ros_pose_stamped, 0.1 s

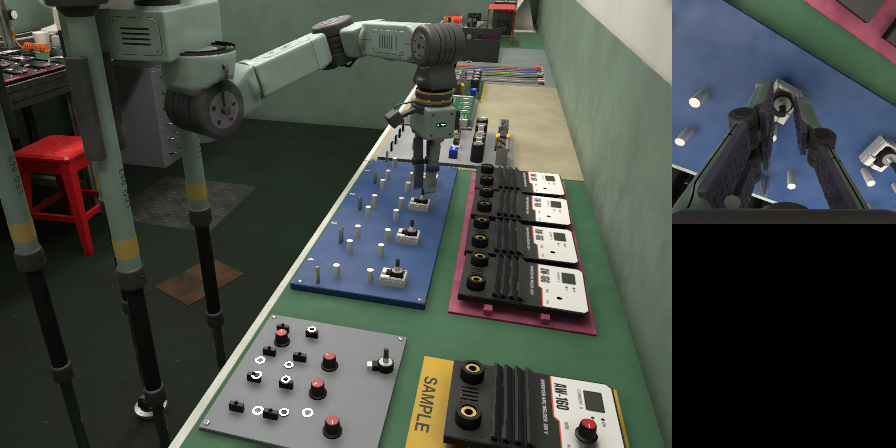R 644 48 868, 0 0 -100, 49 -87 0, 16. Base. Camera 735 -927 1264, -24 86 -45, 96 26 0
pose: {position: {x: 0.6439, y: 0.0475, z: 0.8679}, orientation: {x: -0.968, y: -0.252, z: -0.001, w: 0.001}}
gripper: {position: 0.0160}
base: {forward: 0.0000, left: 0.0000, turn_left: 0.000}

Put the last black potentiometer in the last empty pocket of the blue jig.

pose: {position: {x: 0.6441, y: 0.0230, z: 0.8855}, orientation: {x: -0.971, y: -0.241, z: 0.001, w: 0.001}}
gripper: {position: 0.0300}
base: {forward: -0.0002, left: 0.0000, turn_left: 0.000}
